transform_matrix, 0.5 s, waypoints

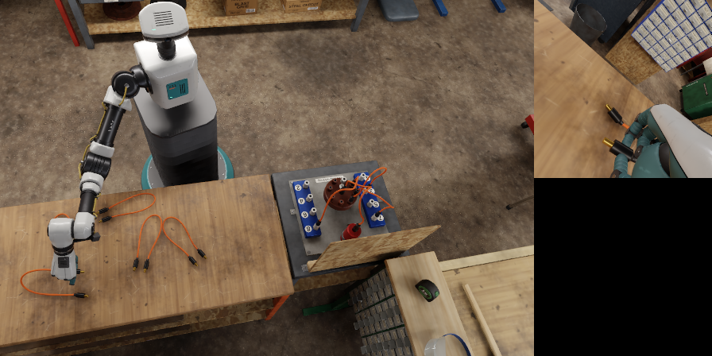R 559 -597 904, -13 -10 -99, 92 -37 -8, 2, tips 19 35 105, 18 59 108, 7 44 66, -10 41 59, -21 40 53. Base. Camera 1107 -261 2387, -36 28 -89, 45 89 10
matrix: 0.362 0.923 -0.127 0.559 0.922 -0.375 -0.098 -0.597 -0.138 -0.082 -0.987 0.904; gripper: 0.002; thumb: 0.019 0.035 0.105; index: 0.018 0.059 0.108; middle: 0.007 0.044 0.066; ring: -0.010 0.041 0.059; little: -0.021 0.040 0.053
base: 0.000 0.000 0.000

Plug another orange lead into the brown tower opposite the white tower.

matrix: 0.315 0.830 -0.461 0.527 0.696 -0.532 -0.482 -0.605 -0.645 -0.169 -0.745 0.973; gripper: 0.000; thumb: 0.022 0.062 0.085; index: 0.026 0.028 0.081; middle: 0.007 0.045 0.063; ring: -0.010 0.043 0.056; little: -0.021 0.041 0.051
